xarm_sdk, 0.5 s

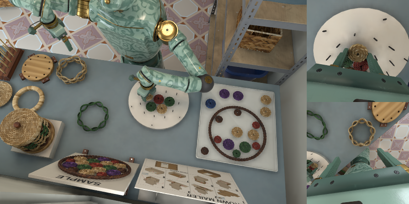R 397 -210 281, 1 0 -100, -33 -94 0, 110. L 409 238 51, 1 1 -100, -97 26 0, 57. Base. Camera 872 471 1140, -37 -16 -92, -38 93 -1
right.set_servo_cartesian([396.8, -209.7, 280.6, -179.7, -0.3, -19.1])
right.set_gripper_position(850)
left.set_servo_cartesian([408.9, 238.0, 50.6, -179.8, 0.5, -104.8])
left.set_gripper_position(437)
base.move(0.0, 0.0, 0.0)

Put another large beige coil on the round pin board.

right.set_servo_cartesian([396.8, -209.6, 280.6, -179.8, -0.3, -19.1])
left.set_servo_cartesian([408.3, 238.4, 36.9, -179.8, 0.5, -104.8])
left.set_gripper_position(375)
base.move(0.0, 0.1, 0.0)
